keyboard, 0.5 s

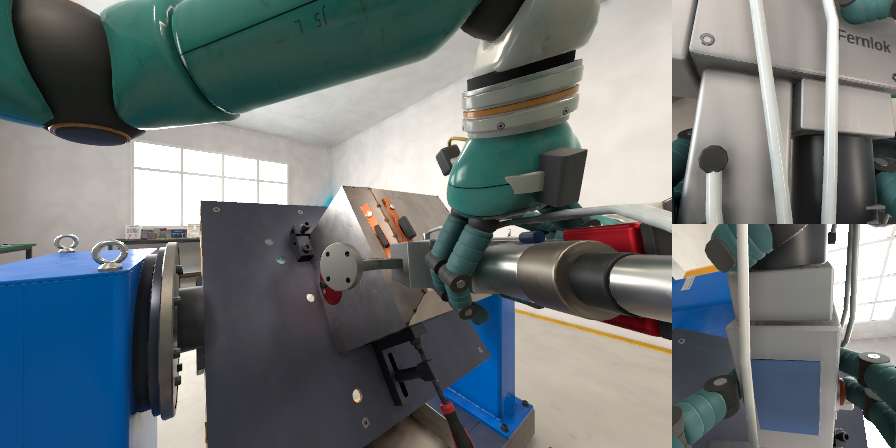R 194 52 295, -96 23 17, -20 -97 14, 54, tips 0 -29 146, 12 39 146, -12 45 146. L 160 62 211, 26 88 40, 96 -29 1, 71, tips 0 51 144, 12 -39 146, -12 -35 145. Base. Head 3 0. Camera 1098, 0 0 100, 100 0 0

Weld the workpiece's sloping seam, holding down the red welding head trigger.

R> a22 r55 w34 x15 L> a22 r55 w33 x15
